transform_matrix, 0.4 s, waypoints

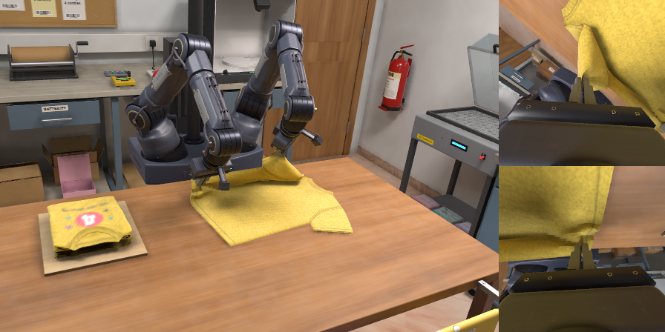R 402 -131 57, -61 -6 -79, 9 -100 0, 3. L 393 143 113, -54 14 -83, 41 -81 -41, 3. Base. Camera 1524 -568 672, -80 43 -42, 44 90 7
right matrix: 0.788 0.088 -0.609 0.402 0.068 -0.996 -0.056 -0.131 -0.612 0.002 -0.791 0.057; gripper: 0.003
left matrix: 0.729 0.414 -0.544 0.393 0.564 -0.814 0.137 0.143 -0.387 -0.407 -0.828 0.113; gripper: 0.003
base: 0.000 0.000 0.000

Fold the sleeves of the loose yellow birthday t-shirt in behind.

right matrix: 0.789 0.088 -0.608 0.387 0.071 -0.996 -0.052 -0.133 -0.610 -0.002 -0.792 0.057; gripper: 0.000
left matrix: 0.728 0.412 -0.547 0.355 0.564 -0.814 0.137 0.140 -0.389 -0.409 -0.825 0.117; gripper: 0.000
base: 0.001 0.000 -0.001
